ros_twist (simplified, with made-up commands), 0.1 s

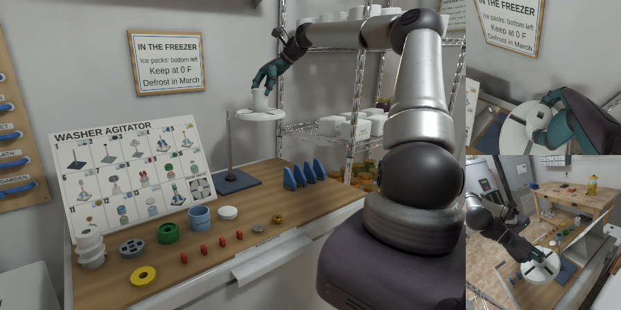R 629 -249 338, 8 42 -90, 98 -18 0, 48, tips 14 15 124, 25 78 125, 6 77 125, -10 42 56, -22 42 51. Base. Camera -32 487 432, 71 -63 -33, -67 -74 -4

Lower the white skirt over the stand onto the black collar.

twist: {linear: {x: 0.038, y: 0.182, z: 0.083}, angular: {x: -0.02, y: 0.02, z: -0.01}}
gripper: {position: 0.032}
thumb: {thumb_x: 0.000, thumb_y: 0.000, thumb_z: 0.000}
index: {index_x: 0.000, index_y: 0.000, index_z: 0.000}
middle: {middle_x: 0.000, middle_y: 0.000, middle_z: 0.000}
ring: {ring_x: 0.000, ring_y: 0.000, ring_z: 0.000}
little: {little_x: 0.000, little_y: 0.000, little_z: 0.000}
cmd_vel: {linear: {x: 0.000, y: 0.000}, angular: {z: 0.00}}
